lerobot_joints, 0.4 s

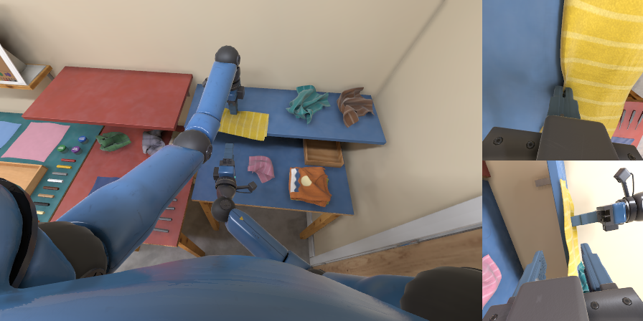R joints -56 0 97 -77 -54 -14, 504 93 1127, 99 6 -10, 10 1 99, 54. L joints -9 52 54 3 -106 -86, 695 102 1145, 0 -6 -100, -99 12 0, 2. Torso joints 843. Base. Camera 98 7 1754, 51 6 -86, 11 -99 0
{"right_j1.pos": -55.7, "right_j2.pos": 0.3, "right_j3.pos": 97.2, "right_j4.pos": -77.1, "right_j5.pos": -53.9, "right_j6.pos": -14.0, "right_grip.pos": 57, "left_j1.pos": -9.3, "left_j2.pos": 52.1, "left_j3.pos": 54.4, "left_j4.pos": 3.4, "left_j5.pos": -106.1, "left_j6.pos": -86.5, "left_grip.pos": 2, "t1.pos": 843.2, "forward.pos": 0.0, "left.pos": 0.0, "turn_left.pos": 0.0}

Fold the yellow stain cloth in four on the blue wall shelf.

{"right_j1.pos": -55.6, "right_j2.pos": 0.3, "right_j3.pos": 97.2, "right_j4.pos": -77.1, "right_j5.pos": -53.9, "right_j6.pos": -14.0, "right_grip.pos": 57, "left_j1.pos": -8.6, "left_j2.pos": 49.2, "left_j3.pos": 60.0, "left_j4.pos": 5.4, "left_j5.pos": -107.3, "left_j6.pos": -86.5, "left_grip.pos": 0, "t1.pos": 843.3, "forward.pos": -0.1, "left.pos": 0.0, "turn_left.pos": 0.0}
